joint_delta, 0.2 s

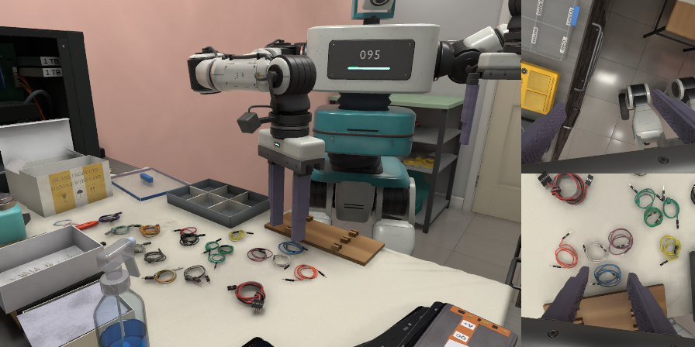R joints 85 25 -86 76 85 -91 97, 543 -132 52, 0 0 -100, -72 -70 0, 57. L joints -20 123 35 132 120 -78 54, 315 265 182, 0 0 -100, 0 -100 0, 128. Torso joints 268. Camera 1098 -43 331, -92 -23 -31, -24 97 0

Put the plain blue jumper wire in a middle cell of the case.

R487499496509491511511497
